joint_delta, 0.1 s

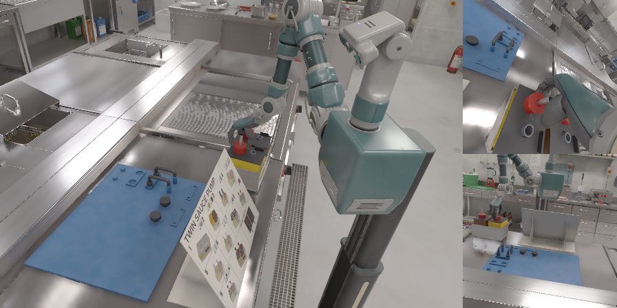R joints -14 143 -54 143 163 36 -14, 277 -420 174, 0 0 -100, 83 -56 0, 46, tips 14 15 125, 24 76 126, 6 76 126, -10 43 56, -22 41 51. Torso joints 838. Base. Camera 475 683 892, -12 -82 -57, -99 10 8

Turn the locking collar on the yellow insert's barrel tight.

R501501499499499496500502t501499500i500501500m500501500r500499500l500500500 B500500500
